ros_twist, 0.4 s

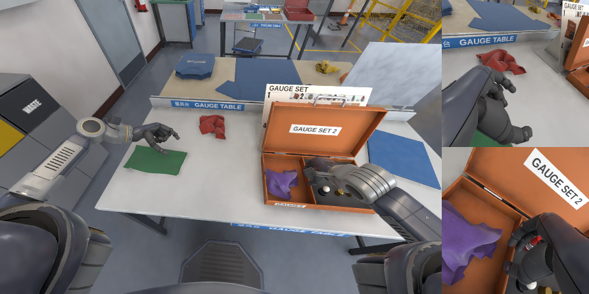R 396 -297 84, 1 0 -100, 100 -10 1, 23, tips 15 28 124, 24 66 125, 6 65 126, -10 40 66, -21 39 59. L 458 228 149, -20 -74 -65, -96 26 0, 42, tips 15 -8 124, 15 -86 125, 7 -44 74, -10 -40 66, -21 -39 59. Base. Head 5 52. Camera 107 7 606, 61 5 -79, 9 -100 0

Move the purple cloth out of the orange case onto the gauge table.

right_twist: {linear: {x: -0.009, y: 0.022, z: -0.004}, angular: {x: 0.00, y: 0.00, z: -0.04}}
right_gripper: {position: 0.021}
right_thumb: {thumb_x: 0.000, thumb_y: 0.002, thumb_z: 0.000}
right_index: {index_x: 0.001, index_y: -0.003, index_z: 0.001}
right_middle: {middle_x: 0.000, middle_y: -0.002, middle_z: 0.000}
right_ring: {ring_x: 0.000, ring_y: 0.000, ring_z: 0.000}
right_little: {little_x: 0.000, little_y: 0.000, little_z: 0.000}
left_twist: {linear: {x: 0.000, y: 0.000, z: 0.000}, angular: {x: 0.00, y: 0.00, z: 0.00}}
left_gripper: {position: 0.042}
left_thumb: {thumb_x: 0.000, thumb_y: 0.000, thumb_z: 0.000}
left_index: {index_x: 0.000, index_y: 0.000, index_z: 0.000}
left_middle: {middle_x: 0.000, middle_y: 0.000, middle_z: 0.000}
left_ring: {ring_x: 0.000, ring_y: 0.000, ring_z: 0.000}
left_little: {little_x: 0.000, little_y: 0.000, little_z: 0.000}
cmd_vel: {linear: {x: 0.000, y: 0.000}, angular: {z: 0.000}}
head: {pan: 0.00, tilt: 0.00}
